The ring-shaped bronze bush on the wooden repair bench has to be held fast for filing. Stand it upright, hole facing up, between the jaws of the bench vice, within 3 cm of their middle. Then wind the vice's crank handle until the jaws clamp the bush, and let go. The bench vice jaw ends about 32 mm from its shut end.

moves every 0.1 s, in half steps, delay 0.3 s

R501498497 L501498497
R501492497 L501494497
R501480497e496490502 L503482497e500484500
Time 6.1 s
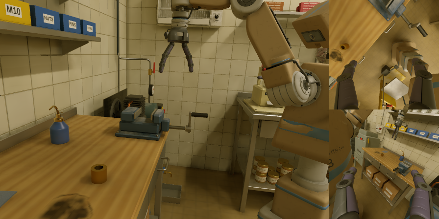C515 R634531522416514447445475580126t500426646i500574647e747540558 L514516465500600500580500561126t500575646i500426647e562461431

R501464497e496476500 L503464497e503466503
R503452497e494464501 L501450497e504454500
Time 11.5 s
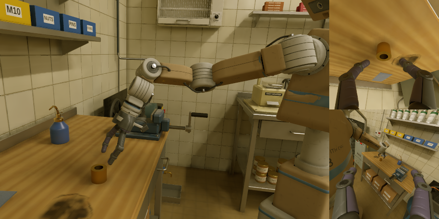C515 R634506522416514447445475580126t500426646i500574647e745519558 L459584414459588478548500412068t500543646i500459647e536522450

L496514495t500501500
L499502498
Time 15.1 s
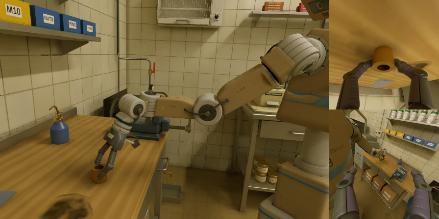C515 R634506522416515447445475580126t500426646i500574647e745519558 L453596411459588478548500412043t500529645i500469646e540544427

Le509510461
Le508506462
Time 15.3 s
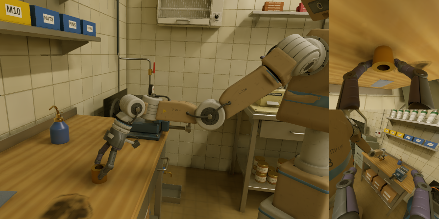C515 R634506522416515447445475580126t500426646i500574647e745519558 L453596411459588477548500412043t500529645i500469646e541547422

L504482505
L506466513
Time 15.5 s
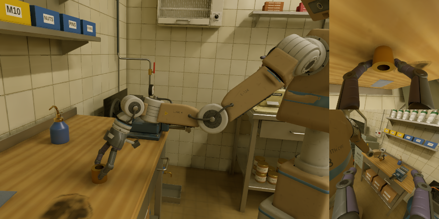C515 R634506522416515447445475580126t500426646i500574647e745519558 L453596411459588477548500412043t500529645i500469646e543549417

L508442523
L511418530
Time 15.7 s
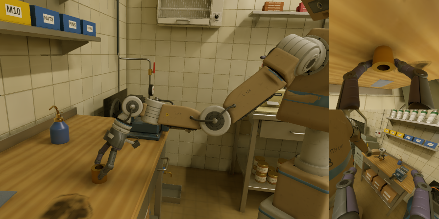C515 R634506522416515447445475580126t500426646i500574647e745519558 L453596411459588477548499412043t500529645i500469646e543549413

L513406540500506500500
L514400548500512500500
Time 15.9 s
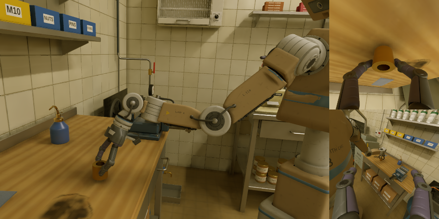C515 R633506522416515447445475580126t500426646i500574647e745519558 L454592413459588478548500412043t500529645i500469646e544550412

L516410556500516500500
L517414565502520499500
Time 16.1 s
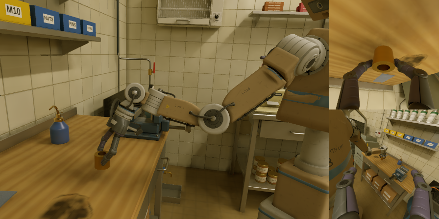C515 R634506522416514447445475580126t500426646i500574647e745519558 L455583416458588478547500412043t500529645i500469646e542548411

R504498500 L521428574502522499500t500477492i500536486
L523438584501524502500
